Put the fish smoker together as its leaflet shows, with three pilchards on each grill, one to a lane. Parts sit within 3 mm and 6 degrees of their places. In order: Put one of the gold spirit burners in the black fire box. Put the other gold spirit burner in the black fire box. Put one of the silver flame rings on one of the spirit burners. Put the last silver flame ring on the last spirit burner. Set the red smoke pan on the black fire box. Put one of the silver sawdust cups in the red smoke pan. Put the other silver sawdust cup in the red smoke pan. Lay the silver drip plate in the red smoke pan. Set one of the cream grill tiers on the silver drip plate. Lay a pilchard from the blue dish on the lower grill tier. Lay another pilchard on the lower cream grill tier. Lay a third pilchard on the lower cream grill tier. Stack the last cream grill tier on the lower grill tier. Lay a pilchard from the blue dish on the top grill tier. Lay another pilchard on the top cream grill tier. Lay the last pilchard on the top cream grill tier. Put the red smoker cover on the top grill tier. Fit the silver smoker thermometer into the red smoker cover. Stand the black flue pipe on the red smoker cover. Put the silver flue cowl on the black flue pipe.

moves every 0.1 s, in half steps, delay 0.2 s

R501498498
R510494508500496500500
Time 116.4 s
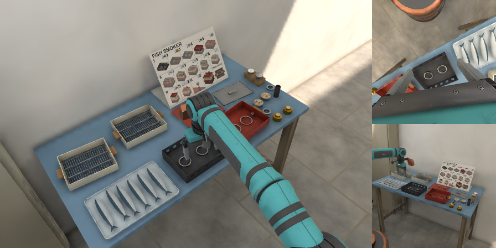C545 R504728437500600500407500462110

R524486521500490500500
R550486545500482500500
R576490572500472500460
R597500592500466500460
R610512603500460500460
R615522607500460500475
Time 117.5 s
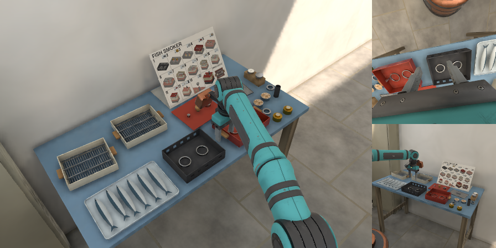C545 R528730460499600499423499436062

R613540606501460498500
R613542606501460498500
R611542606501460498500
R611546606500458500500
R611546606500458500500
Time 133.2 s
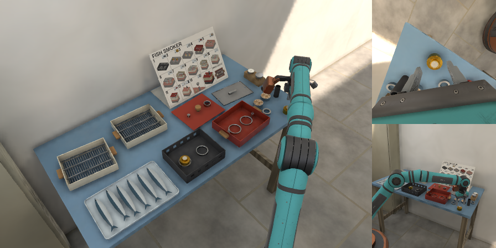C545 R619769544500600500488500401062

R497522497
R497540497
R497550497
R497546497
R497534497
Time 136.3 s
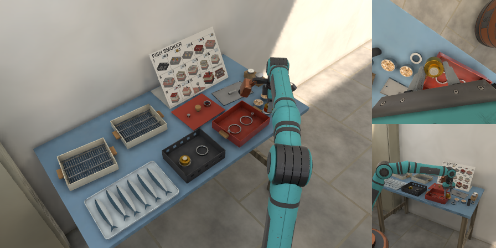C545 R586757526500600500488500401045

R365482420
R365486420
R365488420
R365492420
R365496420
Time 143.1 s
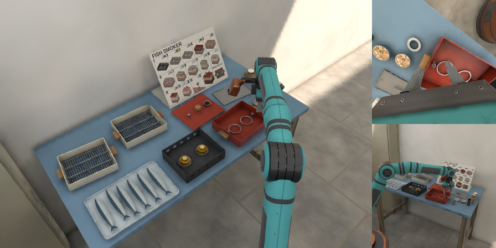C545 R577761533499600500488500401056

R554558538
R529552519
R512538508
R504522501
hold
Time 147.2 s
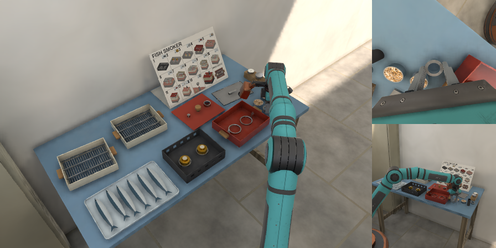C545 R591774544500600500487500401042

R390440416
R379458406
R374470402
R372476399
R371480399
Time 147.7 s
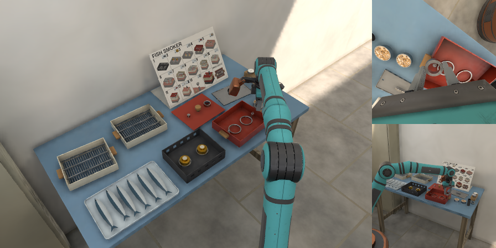C545 R575760532500600501487501401042

R371484399
R371486399
R371490399
R371492399
R369494398
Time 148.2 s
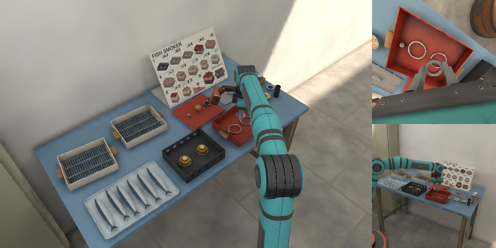C545 R550757513500600500487501401042

R369494398
R369496398
R371498399
R371502399
R371504399
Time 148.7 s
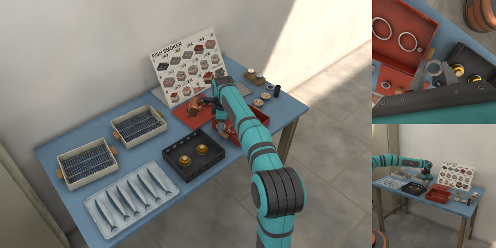C545 R528757497500600501487501401042

R371508399
R374512402
R379518404
R394524415499498502500
R410528430
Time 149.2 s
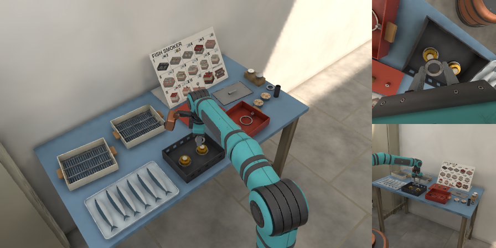C545 R502759477500600501487501401042

R437528450
R460524469
R480516484
hold
R499502497
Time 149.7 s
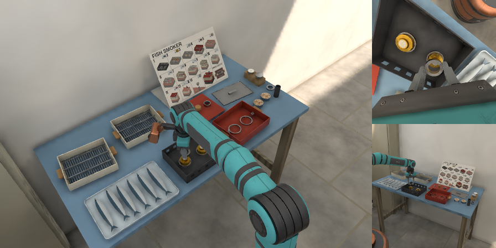C545 R487764466500600500488500401042

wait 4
R503498499
R504498499
hold
hold
hold
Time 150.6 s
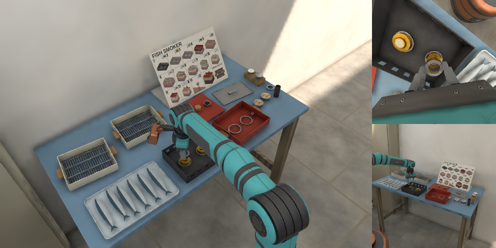C545 R487765465500600500488500401042

hold
R501508498
R501520498
R501534498
R500540500
R500536500
R501528498
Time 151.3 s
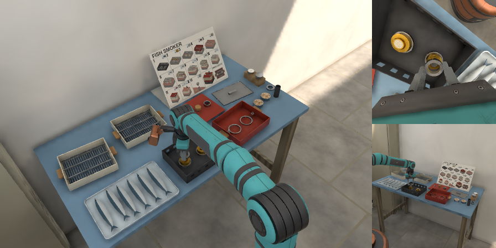C545 R487767465500600500488500401042

hold
hold
hold
hold
R501500498500500500512
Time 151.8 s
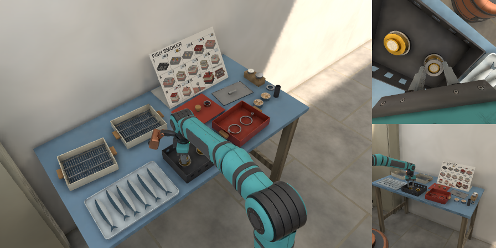C545 R487773465500600500488500401042

hold
hold
hold
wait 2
R504476501
R508454507500498500500
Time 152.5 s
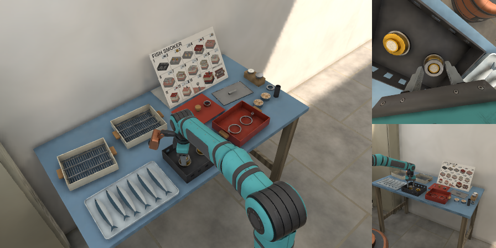C545 R487773465500600500488500401054

R527430527500492500500
R547420547500484500500
R572428572500478500500
R589440589500474500500
R602458602501472498500
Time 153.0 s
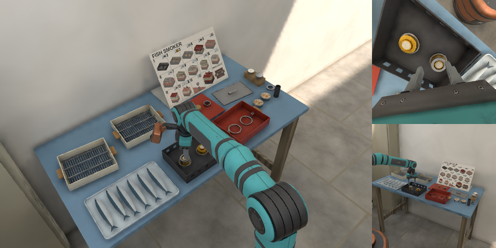C545 R491764469500600500492500400054

R606468608501470498500
R610478609501470498500
R609484611501470498500
R609490611501470498500
R609494611501472498500
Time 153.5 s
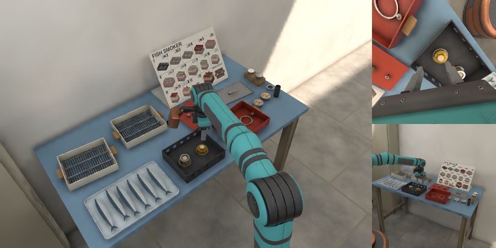C545 R507757486500600500509500400054

R610500609500472500500
R610504609502472501500
R606512608502472501500
R602520602503472499500
R587528589501476498500
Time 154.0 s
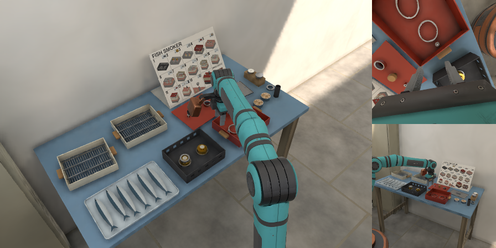C545 R528756507499600500527500404054

R571534570501478498500
R547532547501484498500
R529526527
hold
hold
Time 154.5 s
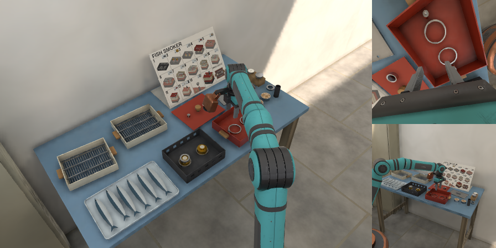C545 R545762524499600500543500410054

R500502500
hold
hold
hold
hold
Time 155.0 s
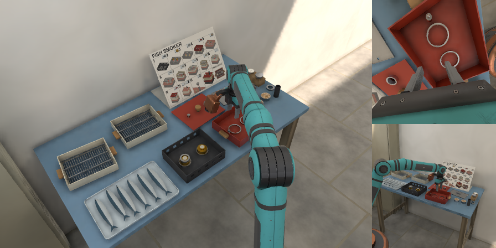C545 R546764525500600500544500410054

hold
hold
R497496497
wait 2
B501497500
B506489500
B512477500
B518465500
B523455500
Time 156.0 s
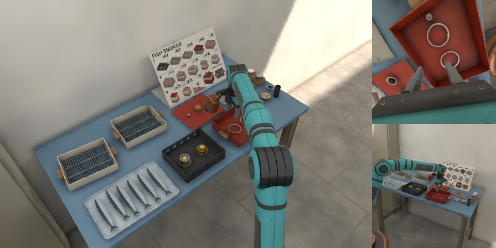C545 R546763526500600500544500410054

B528447501
B531441501
B532439500
B531439500
R499496496 B529443500
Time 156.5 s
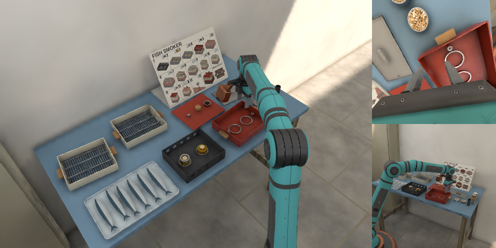C545 R562764546500600500544500410054

B526449500
B521459500
B516469500
B510481500
hold
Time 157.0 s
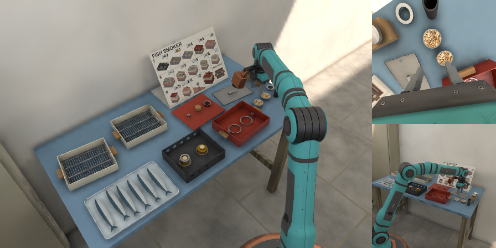C545 R581764567500600500544500410054

hold
hold
hold
hold
hold
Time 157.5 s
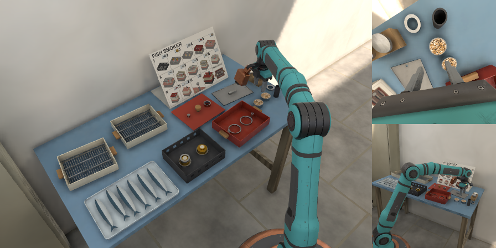C545 R585764572500600500544500410054

hold
R507480505500498500500
R518464515500494500500
R542450538500488500500
R565448562500484500500
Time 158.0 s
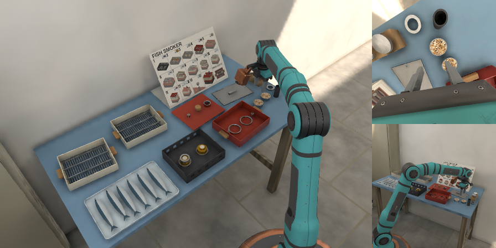C545 R586763573500600500545500411054

R584468581500482500500
R592494588500480500500
R584534579501482498500
R567564562501482498500
R543582539501484498500
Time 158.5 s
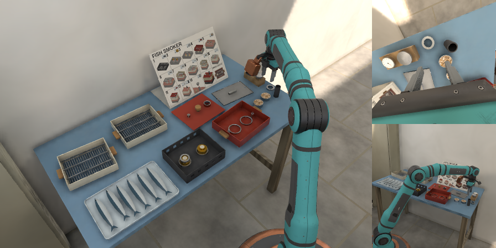C545 R599757586499600500554500416054

R522582521
R510566508500492500500
R504544501
R501524498
hold
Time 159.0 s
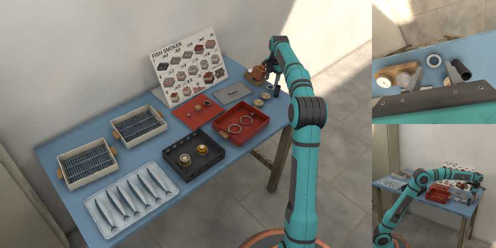C545 R606770592500600500561500420054

hold
hold
hold
R499506497
R499516497
R498530499
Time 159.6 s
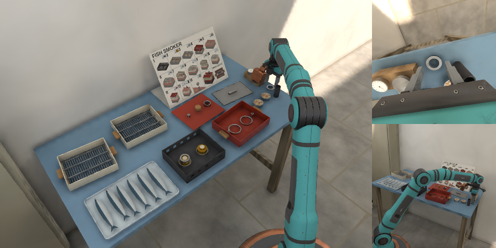C545 R606774592500600500561500421054

R498538499503500499500
R498534499
R499524497
R499512497
hold
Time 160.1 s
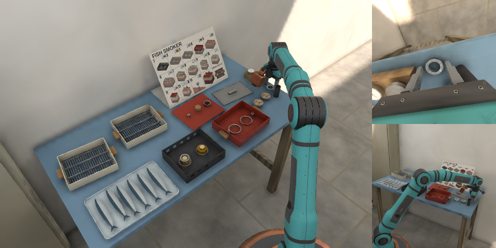C545 R606780593500600500561500421054

hold
R501498498500500500460
R501498498500500500460
R501498498500500500460
R499498497500500500490
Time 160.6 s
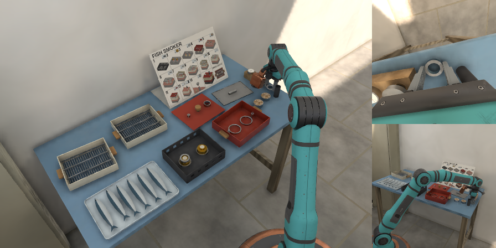C545 R606781593500600501561500421043

R499498497500500500490
R499498497500500500490
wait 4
R499474497500502500500
R498448495500506500500
R491408488500516500500
R479380476500526500500
R459372454500534500500
R440380430500538500500
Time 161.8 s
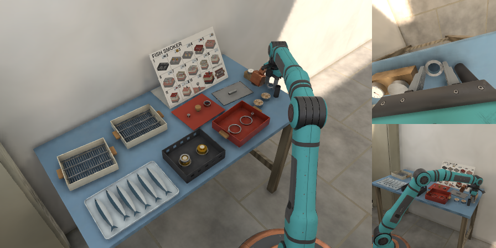C545 R606776592500600500559500419043

R422402410500538500500
R410422396500538500500
R403442387500538500500
R398456381500540500500
R397466378500540500500
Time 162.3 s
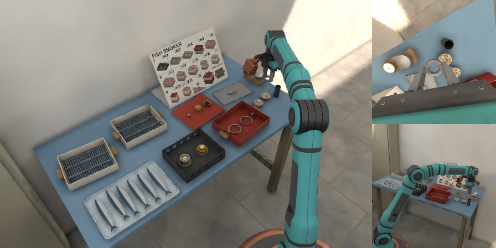C545 R597757583500600501541500409043

R395474378499540502500
R395482378499538502500
R395488378499538502500
R393492377500540500500
R394494375500540500500
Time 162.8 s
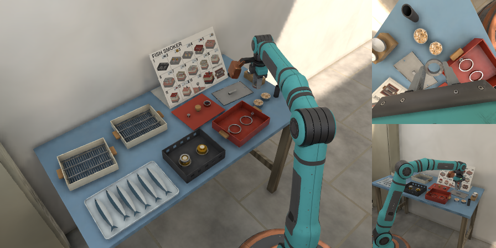C545 R576749559501600500514500401043

R394498375500540500500
R394502375499538502500
R393506377499538502500
R395510378499540502500
R395512378499540502500
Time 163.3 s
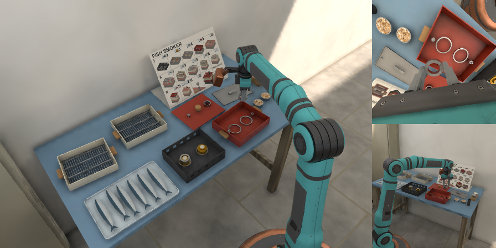C545 R556749536501600500488501401043

R395514378499540502500
R395518378500540500500
R397520378500540500500
R397524378500540500500
R399528379499538502500
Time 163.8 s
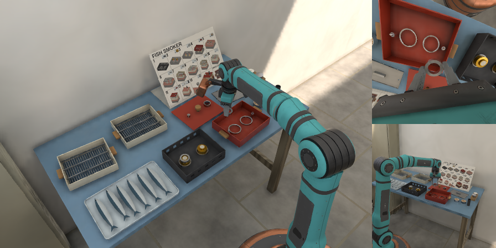C545 R536752514501600500463500407043

R400532381499538502500
R404536387499536502500
R416540402499534502500
R431542420499528502500
R452538445499522502500
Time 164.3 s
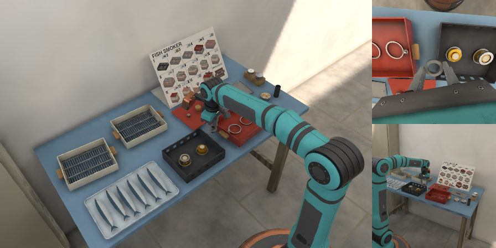C545 R516758492501600500441501419043

R470528464500514500500
R486516480500508500500
hold
hold
hold
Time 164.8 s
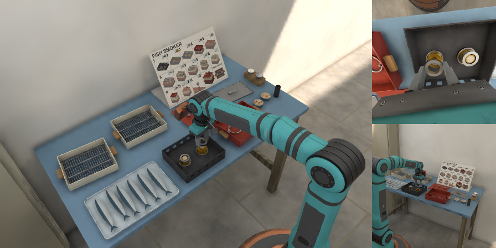C545 R507764481501600500430501428043

R503498499
hold
hold
hold
R504498499
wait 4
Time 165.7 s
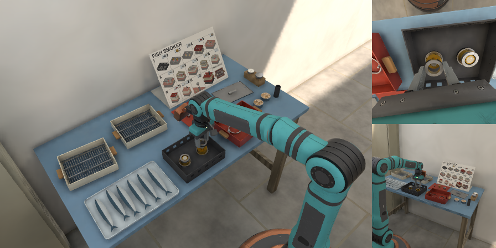C545 R507765481501600500430501429043

R502508501
R502520501
R502534501
R503540499
R501536498
R501528498
hold
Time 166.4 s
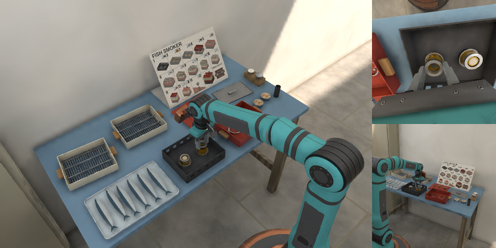C545 R507768481501600500430501429043

hold
hold
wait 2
R503500499499500502511
hold
hold
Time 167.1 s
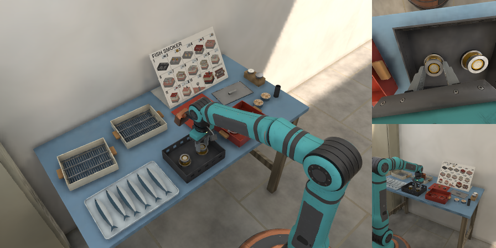C545 R507773481501600500430501429043

hold
hold
hold
R502478501
R506458502
R519430513
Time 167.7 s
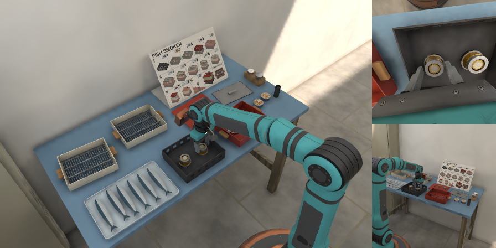C545 R507773481500600499430500429054

R537416528502502501500
R563420550
R585434566502504501500
R601452579500504500500
R609468586
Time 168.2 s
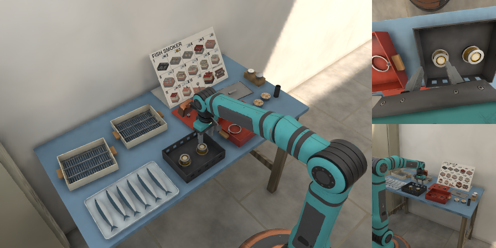C545 R512761485500600500429500429054

R613480589501504498500
R614490592501504498490
R614498590
R614506590501504498500
R609516586
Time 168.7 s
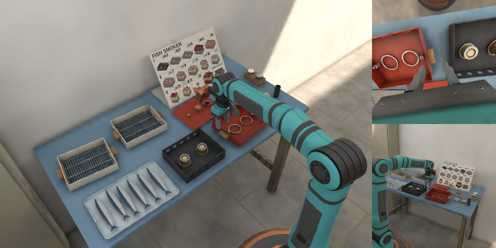C545 R532756501500600500427500431044

R601524579503504499500
R585534566
R567538551
R543536534
R526528518500502500500
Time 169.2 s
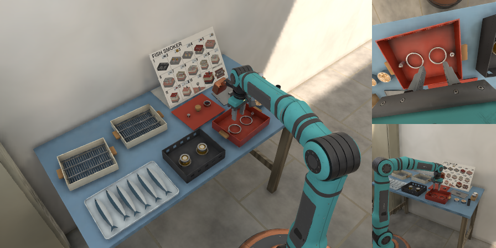C545 R551760517500600500426500433044

R513516507
hold
hold
hold
hold
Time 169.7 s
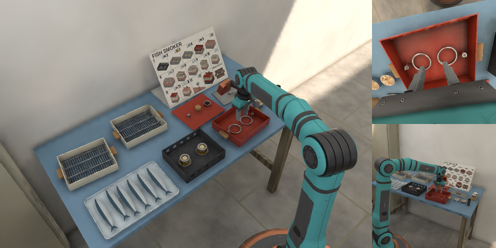C545 R556765520500600500425500434044

hold
hold
R499498497
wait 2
R499508497
R498520499500498500500
R498540499
R500556500
R501562498
R501560498
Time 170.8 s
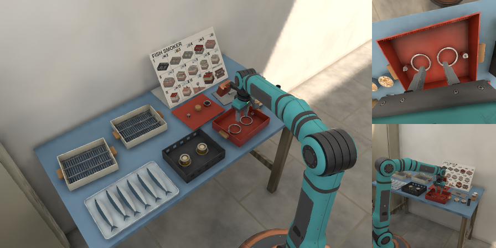C545 R555767520500600500426500433044

R501544498
R501530498
hold
hold
hold
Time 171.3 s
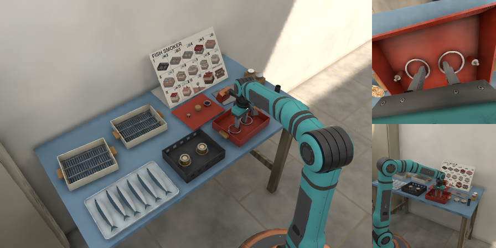C545 R555778520500600500426500433044

R501498498502500501460
R501498498500500500460
R501498498500500500466
hold
hold
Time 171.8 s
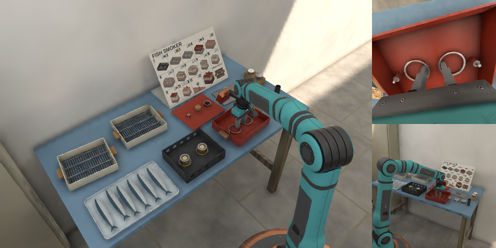C545 R555779520500600500426500433034

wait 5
R497478497
R492454493
R477420481500502500500
R460394464
R439386446
R420394433502502501500
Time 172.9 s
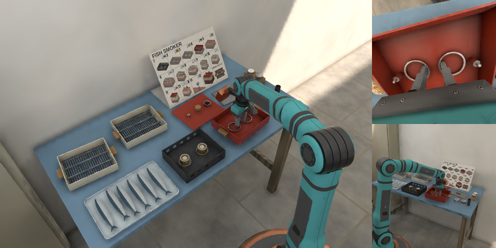C545 R554773519500600500425500433034

R407412422
R397426414500504500500
R391442408500504500500
R387452406500504500500
R384464403
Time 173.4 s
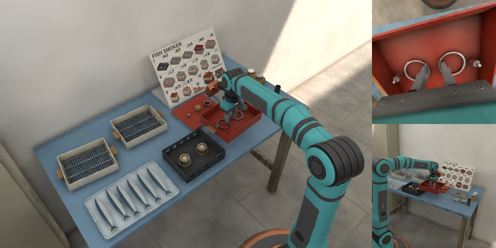C545 R538756506500600501424501435034

R382474403499504502500
R383486401
R384498401499504502500
R388512405
R396526412500502500500
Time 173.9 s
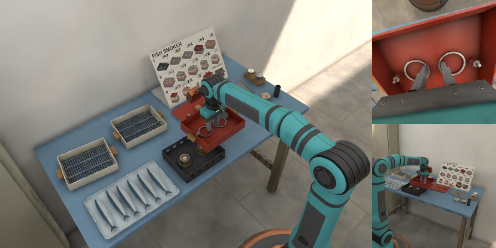C545 R516750489500600501423501437034

R412538426500502500500
R433546444
R458544464
R478534479
R491518490499502502500
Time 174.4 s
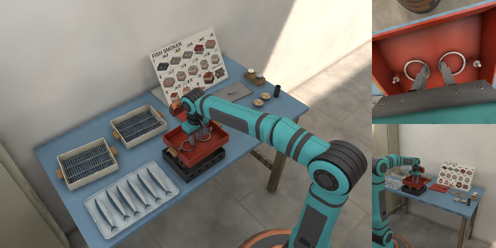C545 R499757475501600501422501438034

hold
hold
R503496499
hold
hold
hold
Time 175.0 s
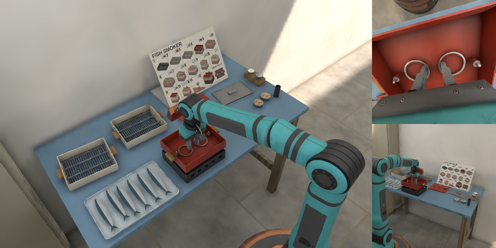C545 R497761473500600500421500439034

hold
R504494499
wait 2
R502500501
R502510501
R502522501
R503528499
R503524499
